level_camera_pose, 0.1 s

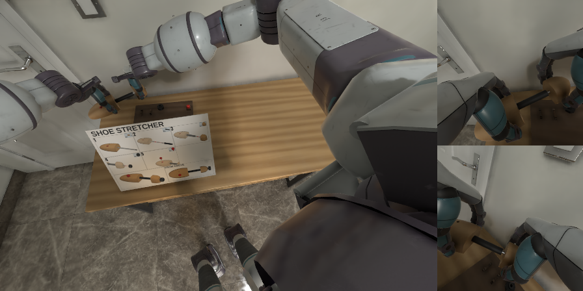R -377 582 588, -18 98 -1, -54 -9 84, 50, tips 21 22 153, 30 93 155, 5 92 155. L -491 588 517, 18 98 11, 54 -1 -84, 73, tips 22 -10 154, 30 -102 155, 5 -105 155. Base. Camera 749, 0 89 46, 100 0 0
R406645397482598499446491584050t500500500i500500500m500500500 L377647379518598511554499416073t500500500i500500500m500500500 B500500500

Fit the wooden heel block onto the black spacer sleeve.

R404646396482598499446491584035t502524495i499483497m500492498 L378647379518598511554499416058t503460494i500525496m500516497
